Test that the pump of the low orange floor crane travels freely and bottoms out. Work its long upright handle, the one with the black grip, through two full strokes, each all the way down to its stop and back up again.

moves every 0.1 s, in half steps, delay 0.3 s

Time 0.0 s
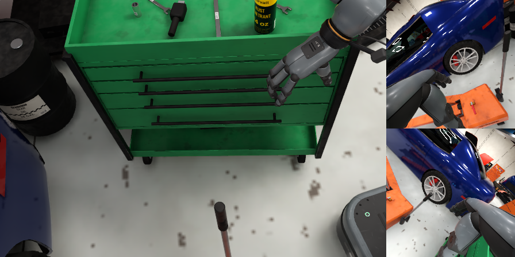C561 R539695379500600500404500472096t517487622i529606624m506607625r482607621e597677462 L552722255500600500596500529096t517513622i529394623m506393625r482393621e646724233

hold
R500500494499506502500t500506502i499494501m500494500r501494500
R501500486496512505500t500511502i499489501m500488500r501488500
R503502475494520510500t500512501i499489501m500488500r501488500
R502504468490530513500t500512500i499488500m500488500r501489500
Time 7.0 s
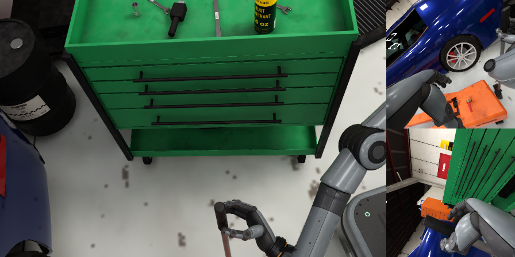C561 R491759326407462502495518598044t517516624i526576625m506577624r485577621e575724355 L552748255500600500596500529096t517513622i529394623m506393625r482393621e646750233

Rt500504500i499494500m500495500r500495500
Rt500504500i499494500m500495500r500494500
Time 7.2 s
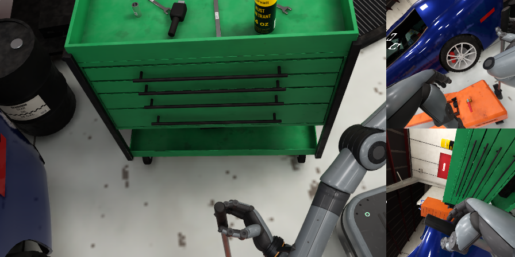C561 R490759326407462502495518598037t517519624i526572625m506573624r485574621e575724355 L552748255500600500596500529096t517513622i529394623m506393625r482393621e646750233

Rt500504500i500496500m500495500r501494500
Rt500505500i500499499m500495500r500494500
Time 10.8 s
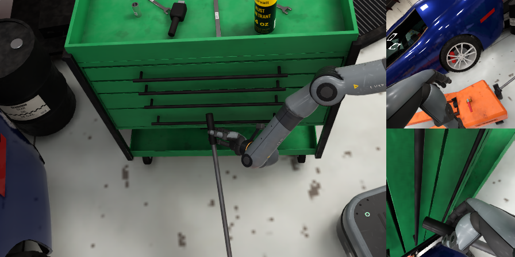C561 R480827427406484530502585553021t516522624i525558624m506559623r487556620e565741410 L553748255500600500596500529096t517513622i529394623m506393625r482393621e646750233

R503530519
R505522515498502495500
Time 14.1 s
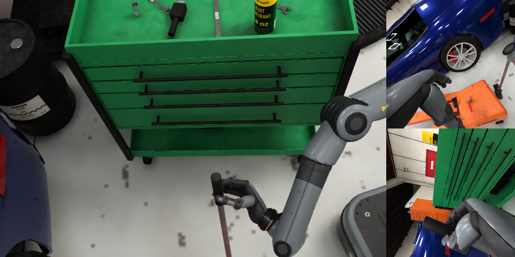C561 R489762342407463506495529595021t515521624i525558624m506559623r487556620e568718364 L553748255500600500596500529096t517513622i529394623m506393625r482393621e646750233

R501496475507502498500
R499502502
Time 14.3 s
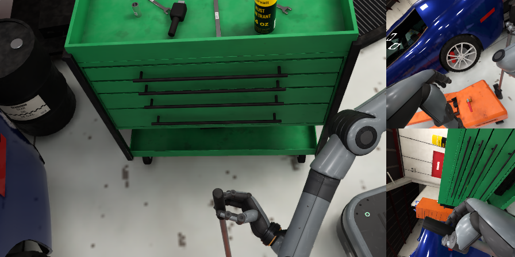C561 R490760332407462503494523597021t515521624i525558624m506559623r487556620e572722358 L553748255500600500596500529096t517513622i529394623m506393625r482393621e646750233

R497506525496498500500t504533489i499482493m500493498 L499500502
R494514554489500500500 L501500498
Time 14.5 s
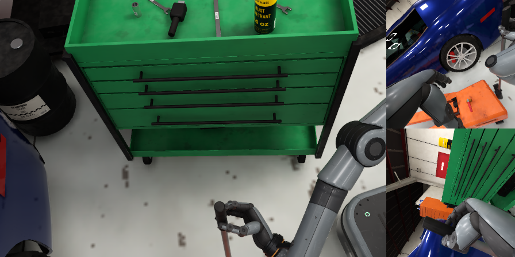C561 R490759327407462503495519598020t516524624i525560624m506560623r486558621e575724356 L552748255500600500596500529096t517513622i529394623m506393625r482393621e645750233

R490522584484502498500
R489530610480504496500t505536488i499485494m500495498
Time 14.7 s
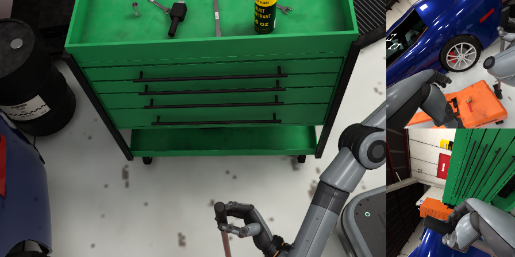C561 R490759328407462502494519598020t516523624i525560624m506560623r486558621e574723357 L552748255500600500596500529096t517513622i529394623m506393625r482393621e645750233

R487538618480506496500 L497500507
R489542618480506496500 L497500503
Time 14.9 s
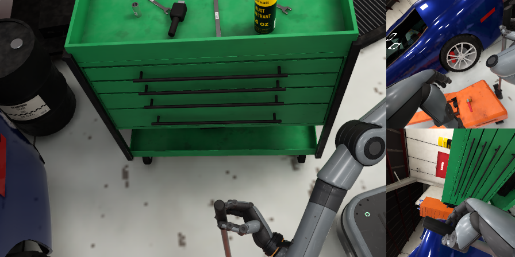C561 R490759330408462502493521597020t516522624i525559624m506559623r486557620e572721359 L553748254500600501596500530096t517513622i529394623m506393625r482393621e646750233

R490546617478504496500
R489550614478504496500 L498500506
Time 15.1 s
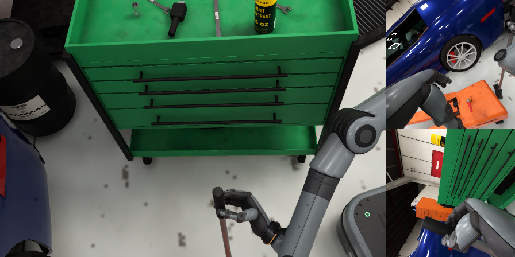C561 R489763343407463506494530595020t515522624i525558624m506559623r487557620e565717369 L553748255500600500596500529096t517513622i529394623m506393625r482393621e646750233

R490554612478506496500
R490560612478506496500
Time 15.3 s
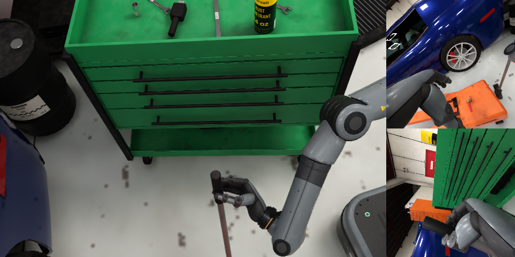C561 R488766352407464509495535593020t516522624i525559624m506559623r487557620e564716373 L553748255500600500596500529096t517513622i529394623m506393625r482393621e646750233

R490564610478504496500
R491568608478504496500
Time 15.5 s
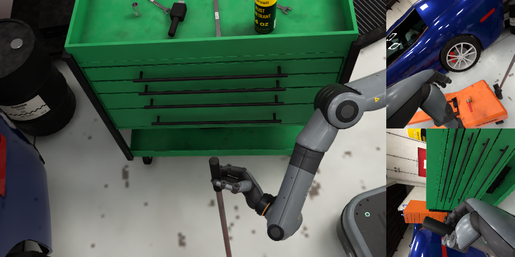C561 R486772365407466512496544589020t516522624i525558624m506559623r487557620e561715383 L552748255500600500596500529096t517513622i529394623m506393625r482393621e646750233

R493574605479504494500 L499498502
R492578602479504494500
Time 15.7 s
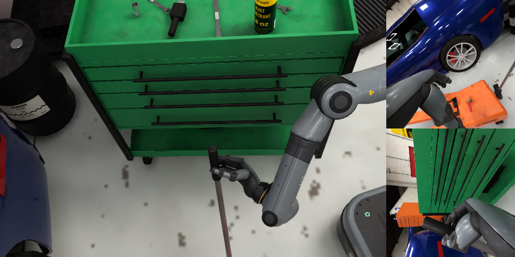C561 R485777376407467516496551586020t516522624i525558624m506559623r487557620e560716390 L553748255500600500596500529096t517513622i529394623m506393625r482393621e646750233

R492582600477506493500
R493586598477506493500
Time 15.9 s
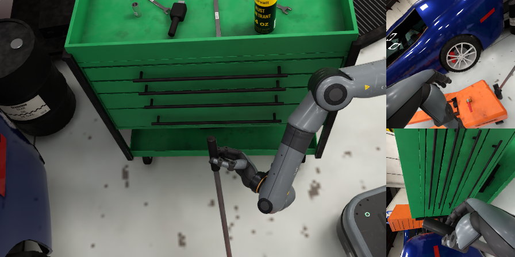C561 R484784386407469518497558581020t516522624i525558624m506559623r487557620e559718395 L553748255500600500596500529096t517513622i529394623m506393625r482393621e646750233

R495588595479504494500
R494594590479504494500 L496500505
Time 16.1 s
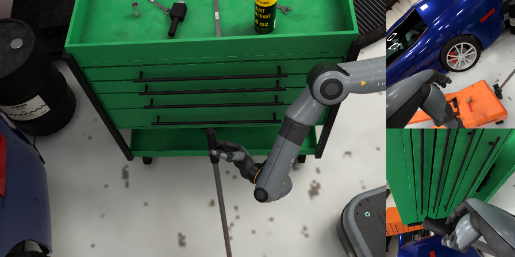C561 R484789393406471520497562578020t516522624i525558624m506559623r487557620e559719398 L553748255500600500596500529096t517513622i529394623m506393625r482393621e646750233

R495598588477504493500
R496602585477504493500
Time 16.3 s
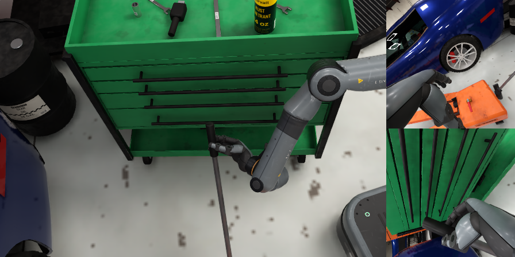C561 R483799404406475524499570571020t516522624i525558624m506559623r487557620e560725405 L553748255500600500596500529096t517513622i529394623m506393625r482393621e646750233

R496602580478504491500
R498594570480504492500t505537487i499487494
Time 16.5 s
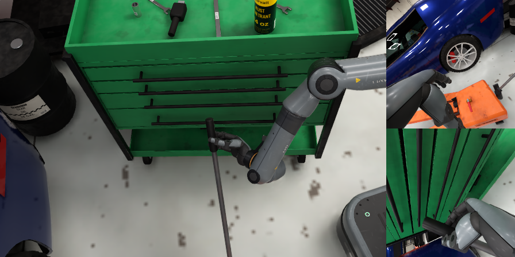C561 R482807412406477526500575566020t516521624i524558624m506558623r487556620e561730408 L553748255500600500596500529096t517513622i529394623m506393625r482393621e646750233

R498584559483504493500m500497498
R500570548488504493500
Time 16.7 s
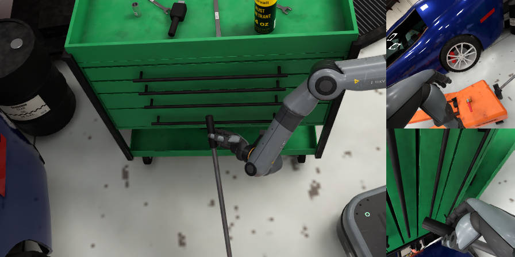C561 R481817420406480528501580560020t516521624i524558624m506558623r487556620e563736410 L553748255500600500596500529096t517513622i529394623m506393625r482393621e646750233

R502560539490502494500
R503550531491502494500
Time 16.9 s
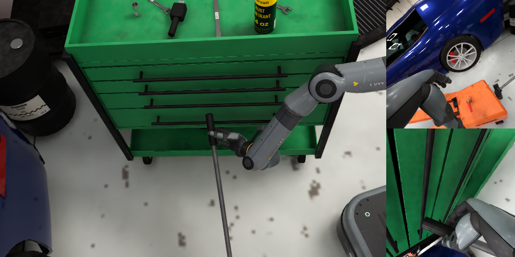C561 R480823424406482529501583555021t516521624i524558624m506558623r487556620e564739410 L553748255500600500596500529096t517513622i529394623m506393625r482393621e646750233

R503540525494502493500
R503530519
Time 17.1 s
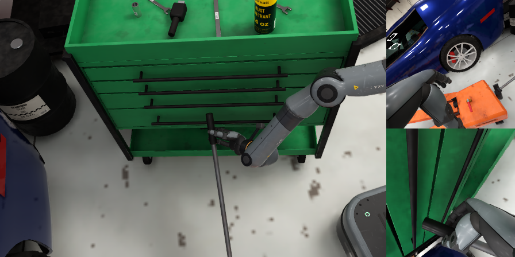C561 R480830429406484531502586551021t515520624i524557623m506558623r487556620e567746410 L553748255500600500596500529096t517513622i529394623m506393625r482393621e646750233

hold
R504518512498502495500
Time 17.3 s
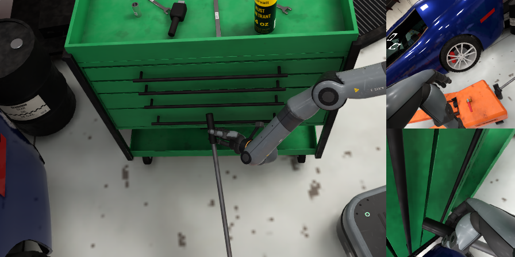C561 R480833431406485531502587549021t515520624i524557623m506558622r487556620e568748409 L553748255500600500596500529096t517513622i529394623m506393625r482393621e646750233

hold
hold
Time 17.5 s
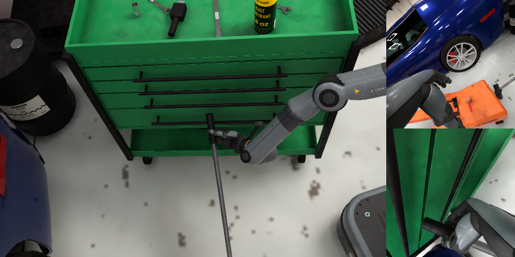C561 R480834431406486531503587549021t515520624i524557623m506558622r487556620e569748409 L553748255500600500596500529096t517513622i529394623m506393625r482393621e646750233

R505504504501502496500
R505484493506502496500
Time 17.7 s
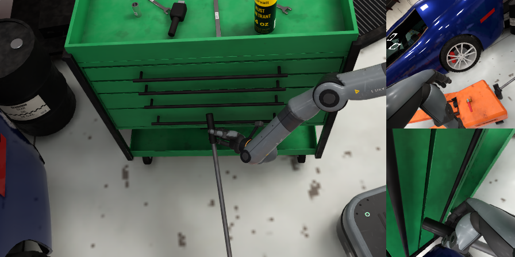C561 R480834431406486531503587548021t515520624i524557623m506558622r487556620e568748409 L553748255500600500596500529096t517513622i529394623m506393625r482393621e646750233

R506464481510502496500
R507448471514502497500
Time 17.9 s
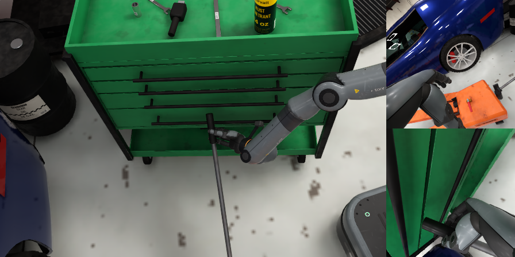C561 R480834431406486530503587549021t515520624i524557623m506558622r487556620e568747410 L553748255500600500596500529096t517513622i529394623m506393625r482393621e646750233

R507436460518502498500
R508432454520502499500e481448484
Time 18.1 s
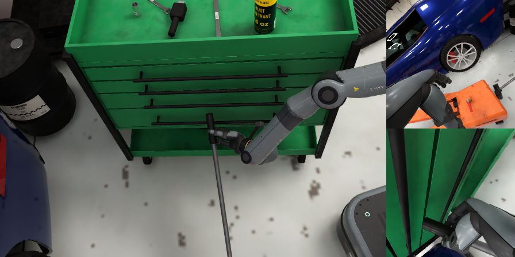C561 R480831429406485530502586550021t515520624i524557623m506558622r487556620e567745410 L553748255500600500596500529096t517513622i529394623m506393625r482393621e646750233

R508430447522502500500
R508430443522502500500
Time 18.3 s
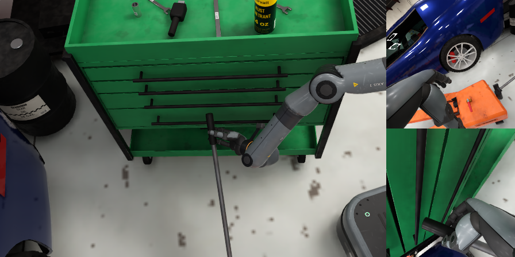C561 R480823424406483529502584555021t515520624i524557623m506558622r487556620e564738411 L553748255500600500596500529096t517513622i529394623m506393625r482393621e646750233

R508434441520502499500
R507436438520502499500
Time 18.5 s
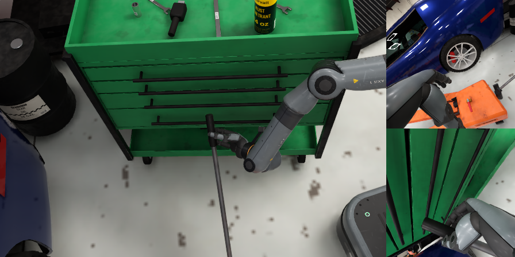C561 R481812416406479527501578563021t515520624i524557623m506558622r487556620e561729408 L553748255500600500596500529096t517513622i529394623m506393625r482393621e646750233

R509438435522502500500
R508442432522502500500 L497500503
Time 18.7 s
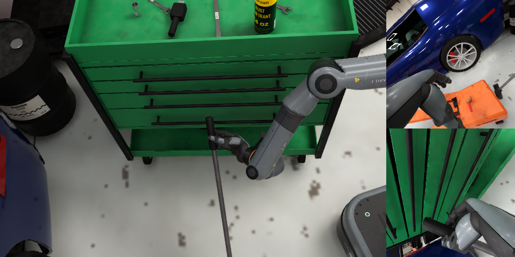C561 R482805410406477525500574567021t515520624i524557623m506558622r487556620e561726406 L553748255500600500596500529096t517513622i529394623m506393625r482393621e646750233

R509444428522502500500
R508446426522502500500
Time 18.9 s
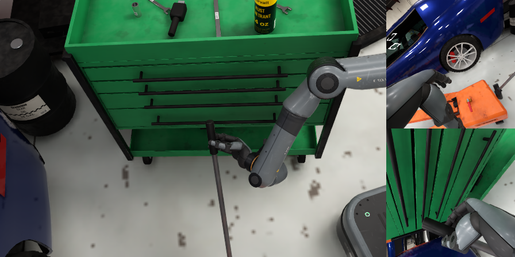C561 R483794399406474522499568574021t515520624i524557623m506558623r487556620e559720401 L553748255500600500596500529096t517513622i529394623m506393625r482393621e646750233

R509450424521502502500
R508452421521500502500
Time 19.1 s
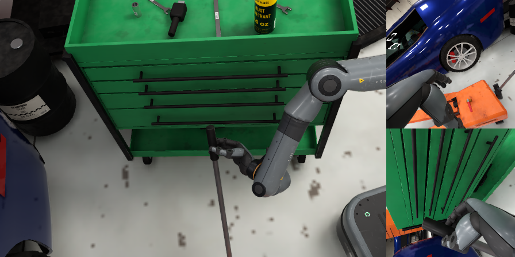C561 R484789392406472521498563578021t515521624i524557623m506558623r487556620e559719399 L553748255500600500596500529096t517513622i529394623m506393625r482393621e646750233

R508456419522500500500
R508458415522502500500
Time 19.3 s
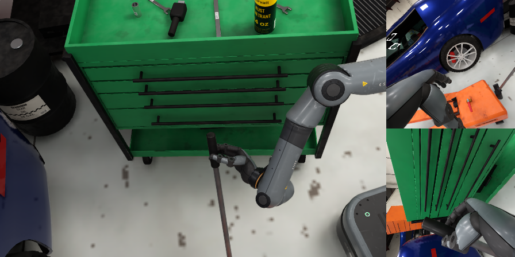C561 R485782383406470518498557582021t515521624i524557623m506558623r487556620e559717393 L553748255500600500596500529096t517513622i529394623m506393625r482393621e646750233

R509462413521502502500
R509464411521500502500
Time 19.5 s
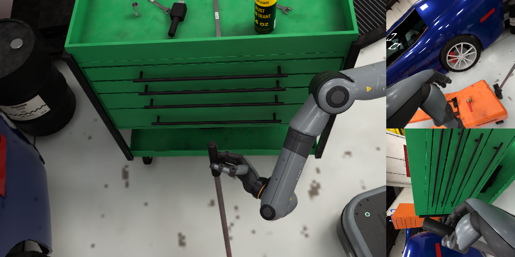C561 R486775373407468515496550587021t515521624i524557623m506558623r487556620e560715387 L553748255500600500596500529096t517513622i529394623m506393625r482393621e646750233

R508468409521500502500
R508472410521500502500 L499500504
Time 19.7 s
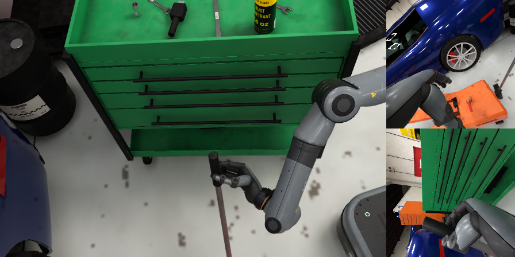C561 R487769359407466511496541591021t515521624i524557623m506558623r487556620e562715377 L553748255500600500596500529096t517513622i529394623m506393625r482393621e646750233

R507478417519500501500
R507484429517500500500
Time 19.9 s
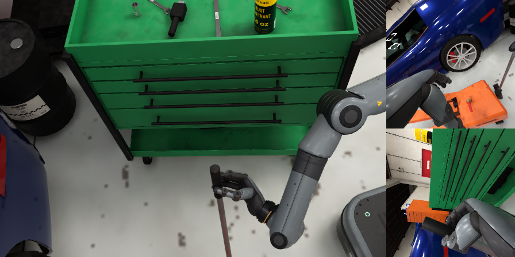C561 R488765351407464509495536593021t515521624i524557623m506558623r487556620e564716373 L553748255500600500596500529096t517513622i529394623m506393625r482393621e646750233

R505490448513500501500
R503494467509502499500
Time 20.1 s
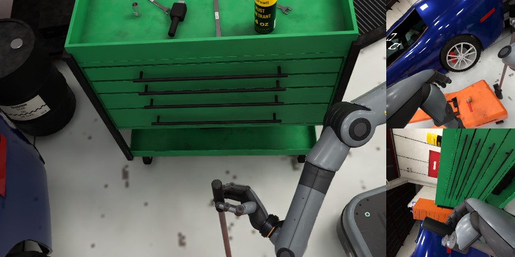C561 R489761337407463505494526596021t515521624i524557623m506558623r487556620e569720362 L553748255500600500596500529096t517513622i529394623m506393625r482393621e646750233

R501498487
R500500494t504533489i499482493m500493497
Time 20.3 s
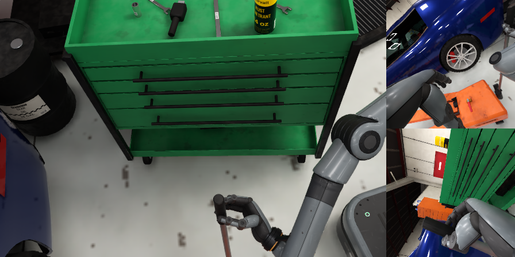C561 R490759331407462503494522597021t515521624i524557623m506558623r487556620e572721359 L552748255500600500596500529096t517513622i529394623m506393625r482393621e646750233

R500500494
hold
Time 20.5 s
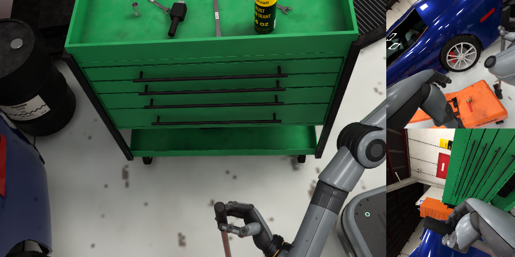C561 R490759327407462503495518598020t516524624i525560624m506560623r486558620e574724356 L552748255500600500596500529096t517513622i529394623m506393625r482393621e645750233

R500500494t502524493i499486495m500494498r500496499 L500500500
Rt501508498i500495498m500498499r500499500
